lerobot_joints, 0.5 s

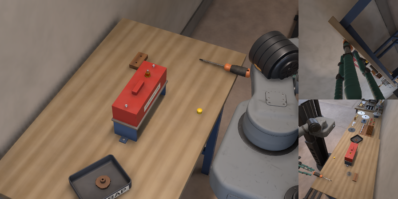R joints 74 55 95 69 13 109 -112, 157 -435 28, 98 3 -18, -18 1 -98, 46. Torso joints 802. Base. Camera 70 694 1059, 28 -61 -74, -91 -42 0
{"j1.pos": 73.8, "j2.pos": 55.2, "j3.pos": 95.4, "j4.pos": 69.5, "j5.pos": 13.1, "j6.pos": 108.8, "j7.pos": -112.4, "grip.pos": 36, "t1.pos": 801.9, "forward.pos": 0.0, "left.pos": 0.0, "turn_left.pos": 0.0}

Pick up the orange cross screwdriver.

{"j1.pos": 77.6, "j2.pos": 52.5, "j3.pos": 101.7, "j4.pos": 65.6, "j5.pos": 13.6, "j6.pos": 113.6, "j7.pos": -117.7, "grip.pos": 36, "t1.pos": 801.9, "forward.pos": 0.0, "left.pos": 0.0, "turn_left.pos": 0.0}
